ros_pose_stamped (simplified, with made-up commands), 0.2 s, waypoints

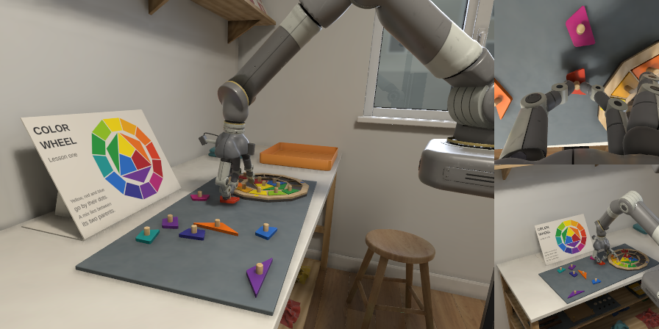R 642 202 53, 9 -3 -100, 21 -98 5, 8, tips 0 -16 176, 30 114 166, 0 16 178, -30 114 166. Camera 121 934 341, 52 -82 -23, -84 -54 4
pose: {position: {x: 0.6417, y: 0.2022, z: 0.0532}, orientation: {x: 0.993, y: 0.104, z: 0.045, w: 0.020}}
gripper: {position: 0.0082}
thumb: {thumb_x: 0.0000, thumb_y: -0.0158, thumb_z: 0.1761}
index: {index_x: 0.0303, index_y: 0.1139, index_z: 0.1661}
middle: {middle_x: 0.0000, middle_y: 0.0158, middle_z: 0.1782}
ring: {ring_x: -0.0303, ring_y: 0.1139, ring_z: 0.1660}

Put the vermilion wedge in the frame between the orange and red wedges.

pose: {position: {x: 0.6452, y: 0.1958, z: 0.0763}, orientation: {x: 0.990, y: 0.131, z: 0.045, w: 0.019}}
gripper: {position: 0.0000}
thumb: {thumb_x: 0.0000, thumb_y: -0.0117, thumb_z: 0.1746}
index: {index_x: 0.0303, index_y: 0.1128, index_z: 0.1667}
middle: {middle_x: 0.0000, middle_y: 0.0091, middle_z: 0.1757}
ring: {ring_x: -0.0303, ring_y: 0.1119, ring_z: 0.1670}
